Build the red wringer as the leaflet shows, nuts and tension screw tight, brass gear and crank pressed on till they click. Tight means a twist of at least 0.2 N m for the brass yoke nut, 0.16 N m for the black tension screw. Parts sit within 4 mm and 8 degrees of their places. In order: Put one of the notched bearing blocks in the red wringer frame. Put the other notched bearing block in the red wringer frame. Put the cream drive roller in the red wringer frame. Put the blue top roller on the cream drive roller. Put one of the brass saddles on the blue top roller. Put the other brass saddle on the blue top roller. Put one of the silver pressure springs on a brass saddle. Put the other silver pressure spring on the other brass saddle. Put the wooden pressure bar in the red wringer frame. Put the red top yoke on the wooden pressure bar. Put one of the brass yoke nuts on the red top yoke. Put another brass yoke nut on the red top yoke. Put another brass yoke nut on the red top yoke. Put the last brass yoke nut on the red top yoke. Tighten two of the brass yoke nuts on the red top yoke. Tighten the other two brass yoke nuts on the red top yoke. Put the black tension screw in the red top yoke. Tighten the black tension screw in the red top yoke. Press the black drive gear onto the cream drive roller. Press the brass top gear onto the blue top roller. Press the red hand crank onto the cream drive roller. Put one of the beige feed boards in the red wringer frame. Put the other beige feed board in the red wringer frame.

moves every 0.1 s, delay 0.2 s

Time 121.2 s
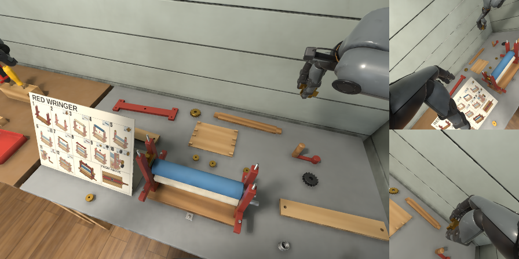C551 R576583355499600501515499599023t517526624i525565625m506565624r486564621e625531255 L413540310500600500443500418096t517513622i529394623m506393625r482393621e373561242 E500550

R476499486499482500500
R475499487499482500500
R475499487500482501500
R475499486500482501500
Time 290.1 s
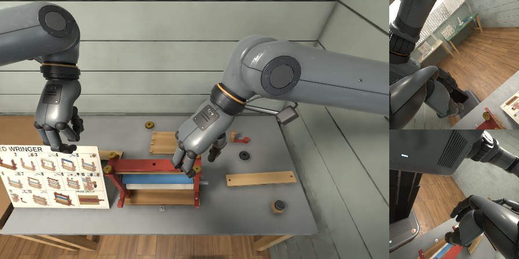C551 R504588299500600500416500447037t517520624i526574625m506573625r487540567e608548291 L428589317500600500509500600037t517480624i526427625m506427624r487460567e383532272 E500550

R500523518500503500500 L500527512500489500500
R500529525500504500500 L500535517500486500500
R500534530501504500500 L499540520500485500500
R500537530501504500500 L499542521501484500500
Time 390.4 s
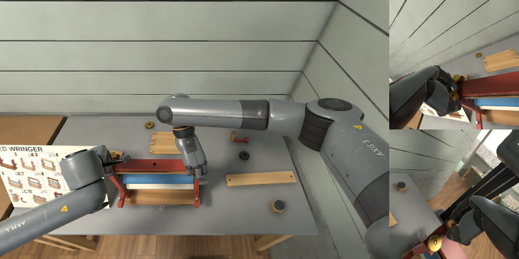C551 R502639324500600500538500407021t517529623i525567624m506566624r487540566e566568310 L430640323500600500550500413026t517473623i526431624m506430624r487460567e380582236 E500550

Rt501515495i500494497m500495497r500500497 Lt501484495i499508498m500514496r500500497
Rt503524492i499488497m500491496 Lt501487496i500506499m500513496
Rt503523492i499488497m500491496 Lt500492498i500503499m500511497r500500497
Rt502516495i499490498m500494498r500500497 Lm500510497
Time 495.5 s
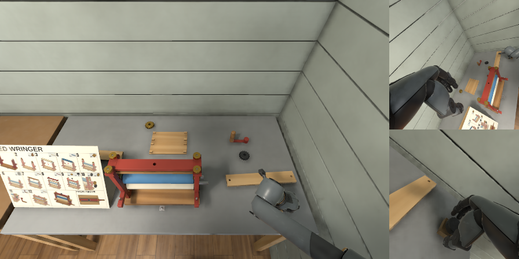C551 R590701315500600500600500500054t517511624i527582625m506582625r487540567e596612240 L413540312500600500443500418037t517480624i526426625m506426625r487460567e386521210 E500550

Rt500509500i499492500m500492500
Rt500513500i499488500m500488500
Rt500511500i499487500m500488500
Rt500510500i499487500m500488500
Rt500499500i500498500m500500499
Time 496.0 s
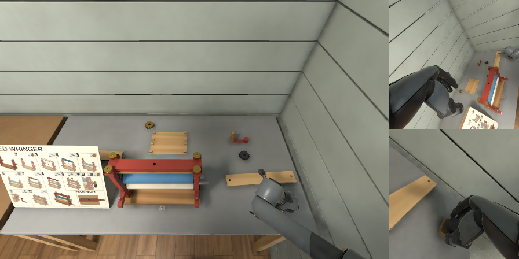C551 R590701315500600500600500500033t517522624i526571625m506572625r487540567e596612240 L413540312500600500443500418037t517480624i526426625m506426625r487460567e386521210 E500550

Rt501514497i500494498m500495498r500500499
Rt503530490i499488495m500490495r500500497
Rt504539485i499482493m500484493
Rt504536486m500483493r500500497
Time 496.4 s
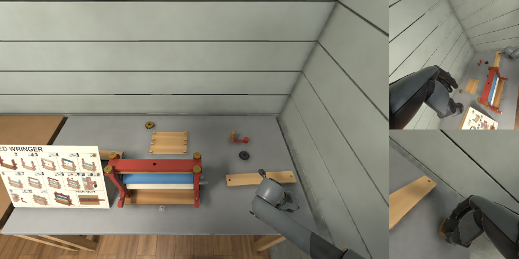C551 R590701315500600500600500500030t517523624i526569625m506570624r487540566e596612240 L413540312500600500443500418037t517480624i526426625m506426625r487460567e386521210 E500550

R500499500t504537485i498479493m500480492r500500497
R500494500i498479494r500500497
R501488500r500500497
R501484500
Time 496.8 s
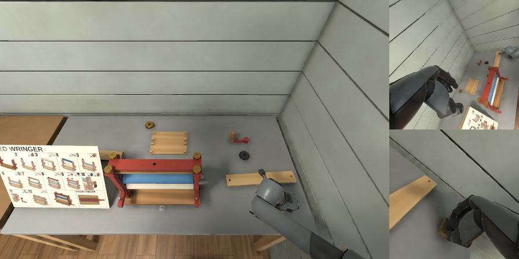C551 R590700315500600500600500500029t516524623i526569624m506570624r487540562e596612240 L413540312500600500443500418037t517480624i526426625m506426625r487460567e386521210 E500550

R500481500t506537485r500501497
R500478500
R500476500
R500479500r500501498
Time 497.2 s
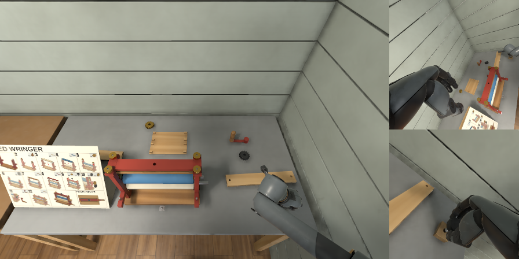C551 R590693315500600500600500500029t516524623i525569625m506570624r487541559e598611239 L413540312500600500443500418037t517480624i526426625m506426625r487460567e386521210 E500550

R500485500e506495499
R500492500
hold
hold
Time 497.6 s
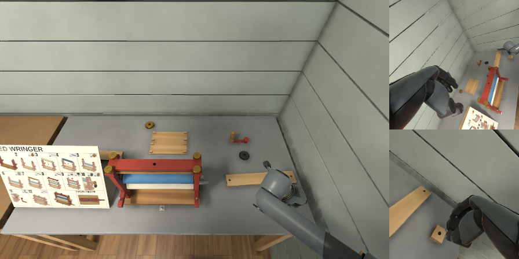C551 R590685315500600500600500500029t516524623i525569625m506570624r487542557e601609237 L413540312500600500443500418037t517480624i526426625m506426625r487460567e386521210 E500550

hold
R500492501500499500500
R500483501500498500500
R499475500500497500500
R495469499500495500500
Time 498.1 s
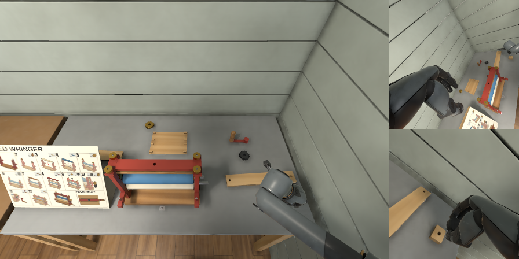C551 R590682315500600500600500501029t516524623i525569625m506570624r487542556e602608236 L413540312500600500443500418037t517480624i526426625m506426625r487460567e386521210 E500550

R484466500500490500500e511491499
R473467501500485499500
R467471502500483499500
R464476502499482500500
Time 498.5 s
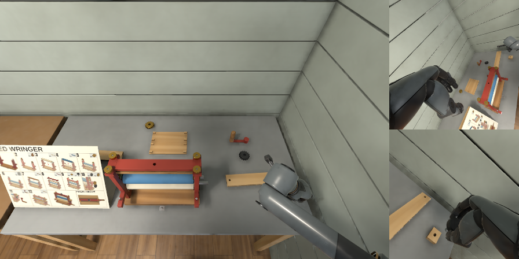C551 R585668315500600500599500513029t516524623i525569625m506570624r487542556e606604236 L413540312500600500443500418037t517480624i526426625m506426625r487460567e386521210 E500550

R463479501499482500500
R462480501500482500500e500499512
R462482501500482501500e499500514
R462483501500483501500e497502515
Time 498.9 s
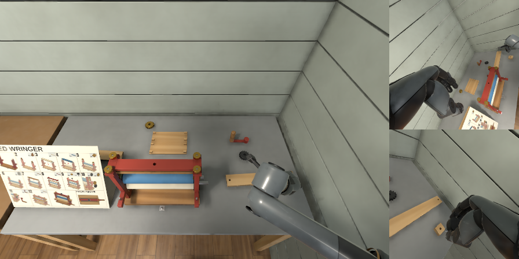C551 R569658315501600500592499540029t516524623i525569625m506570624r487542556e607604239 L413540312500600500443500418037t517480624i526426625m506426625r487460567e386521210 E500550

R462483501500483501500e495503516
R461483501500482500500e493503517
R461483501500482500500e492504518
R461482501500482501500e491504519
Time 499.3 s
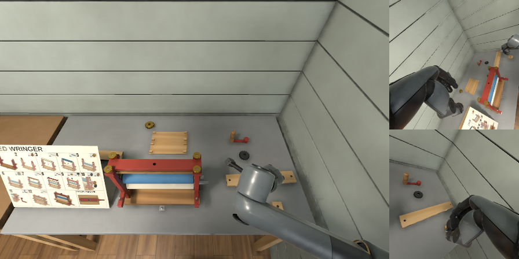C551 R552650315501600500578499563029t516524623i525569625m506570624r487542556e604605247 L413540312500600500443500418037t517480624i526426625m506426625r487460567e386521210 E500550

R462483501499482501500e490503520
R462483501499483500500e488503522
R462483501500483500500e486503522
R462483501500482501500e486503522
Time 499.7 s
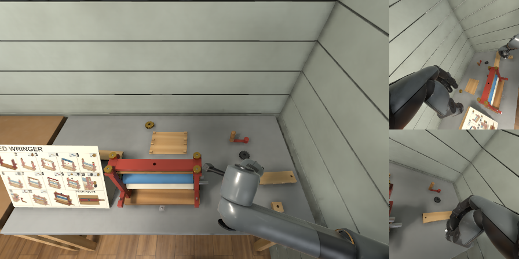C551 R537643316501600500560500580029t516524623i525569625m506570624r487542556e601606253 L413540312500600500443500418037t517480624i526426625m506426625r487460567e386521210 E500550

R461482501500482501500e485502523
R461482501500482500500e483501524
R462482501500482500500e482499523
R462483501500482501500e481499523
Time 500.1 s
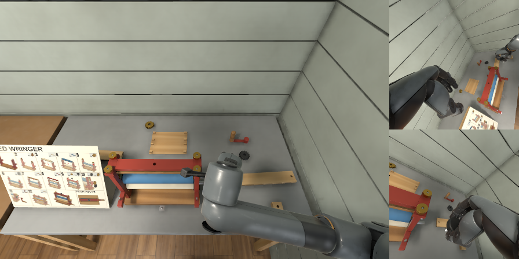C551 R518634316501600500533499594029t516524623i525569625m506570624r487542556e592607267 L413540312500600500443500418037t517480624i526426625m506426625r487460567e386521210 E500550

R462483501500483501500e480498523
R462483501499483500500e478496523
R462482501500482500500t507537485i498479493m500481493r500501500e478495522
R462482501500482501500e478494521
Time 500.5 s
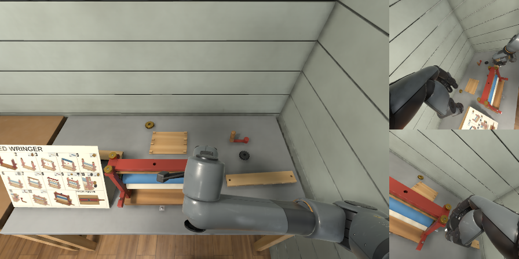C551 R503628316501600501510499599029t516524623i525569625m506570624r487542556e585607274 L413540312500600500443500418037t517480624i526426625m506426625r487460567e386521210 E500550

R462482501500482501500e478493521
R462482501500482501500e477491520
R463483501500483500500
R465484501500484500500
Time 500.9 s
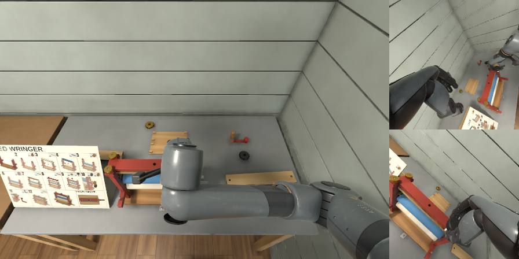C551 R484619317501600501479499598029t519524623i525569625m506569624r486543556e572603287 L413540312500600500443500418037t517480624i526426625m506426625r487460567e386521210 E500550

R469486500500486501500
R475488500500488501500
R482491500500491501500
R488494500500494501500t503537485
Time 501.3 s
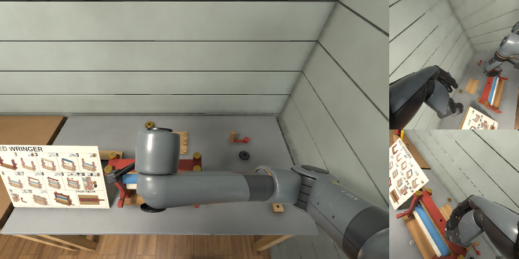C551 R469613317501600501457500590029t519524624i525569625m506569624r486543556e563599292 L413540312500600500443500418037t517480624i526426625m506426625r487460567e386521210 E500550

R494496500
hold
hold
hold
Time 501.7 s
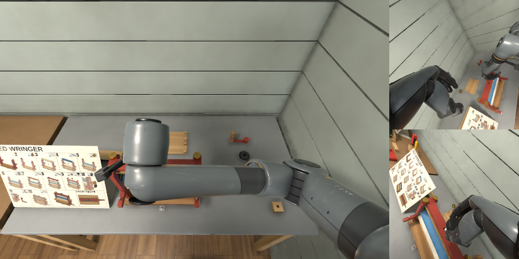C551 R464611317501600501450499587029t518524623i525569625m506569624r486543556e560598294 L413540312500600500443500418037t517480624i526426625m506426625r487460567e386521210 E500550

B504500500
B516500500
B530500501
B536500502
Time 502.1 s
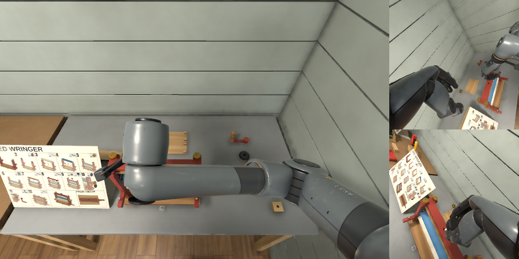C550 R464610317500600501450499587029t518524623i525569625m506569624r486543556e560598294 L413540312500600500443500418037t517480624i526426625m506426625r487460567e386521211 E500550

B531500502
B517500501
hold
hold
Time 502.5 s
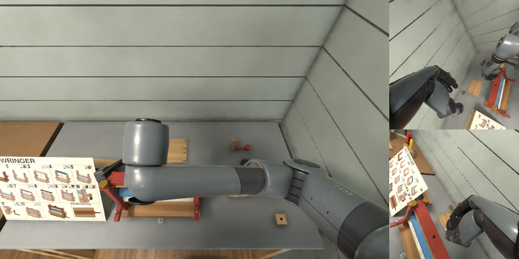C551 R464611316500600501450500587029t518524623i525569625m506569624r486543556e560598292 L413541311500600500443500418037t517480624i526426625m506426625r487460567e386521208 E500550

hold
hold
hold
R501504512
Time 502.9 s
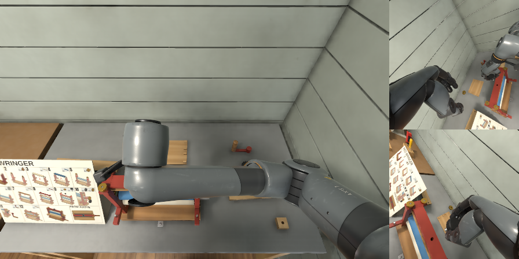C550 R464610317500600502450499587029t518524623i525569625m506569624r486543556e560599296 L413540312500600501443501418037t517480624i526426625m506426625r487460567e386522213 E500550

hold
hold
hold
hold
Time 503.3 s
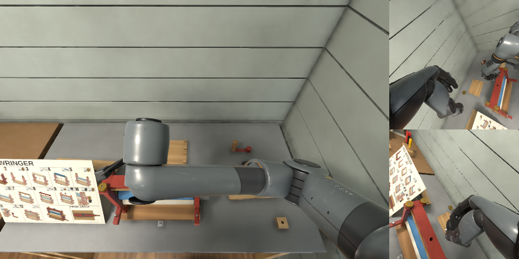C551 R465611316500600501450500587029t518524623i525569625m506569624r486543556e561598292 L413541311500600499443500418037t517480624i526426625m506426625r487460567e386521208 E500550

R500503499e500503500 L500503498e500504500
R500512504e500511500 L500512504e500511500
R500520504e500518500 L500520505e500517500
R500524501e501521499 L500524502e501520499
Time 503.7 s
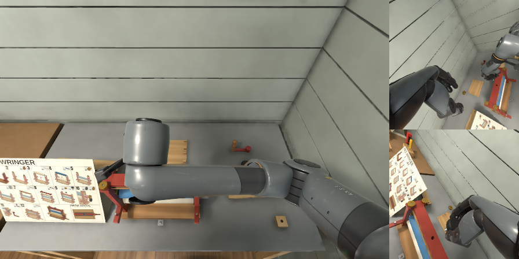C550 R464610317500600502450499587029t518524623i525569625m506569624r486543556e561599295 L413540312500600500443500418037t517480624i526426625m506426625r487460567e386522212 E500550

R501523499e501521499 L500524498e501520499
R501522498e501521499 L500522497e500520499
R500520498e500520500 L501519498e500520500
R500519500t503537485e500520500 L501519500e500520501
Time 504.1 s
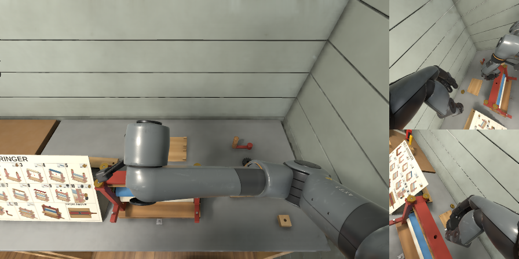C551 R465612317500600501450499587029t518524623i525569625m506569624r486543556e561599293 L413542312500600500443500418037t517480624i526426625m506426625r487460567e386521209 E500550

R500517501e499519501 L500518502e499520501
R500511501e498516502 L500511501e499518503
hold
hold
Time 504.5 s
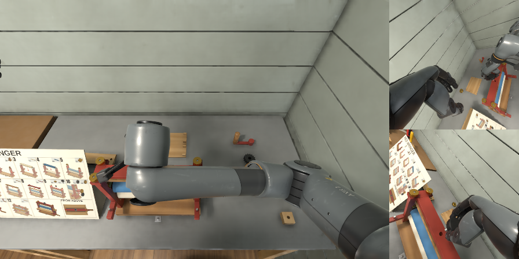C551 R465612317500600501450499587029t516524623i525569625m506570625r486543556e561599293 L413542312500600500443500418037t517480624i526426625m506426625r487460567e386522210 E500550

hold
hold
L500501501
R500501499
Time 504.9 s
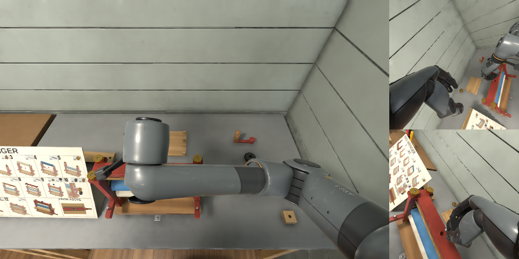C550 R465610317500600501450499587029t516524623i525569625m506570625r486543556e561598294 L413540312500600500443500418037t517480624i526426625m506426625r487460567e386521210 E500550

R500501497
R500500495
hold
hold
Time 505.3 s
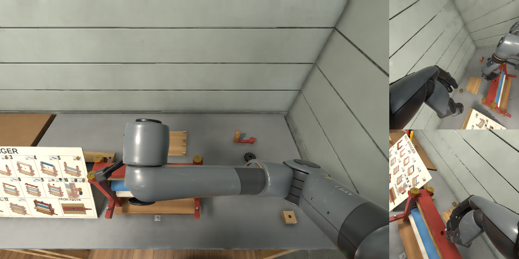C551 R465611316500600501450499587029t516524623i525569625m506570625r486543556e561598293 L413540312500600500443500418037t517480624i526426625m506426625r487460567e386521210 E500550

hold
hold
hold
R501504498502499499500
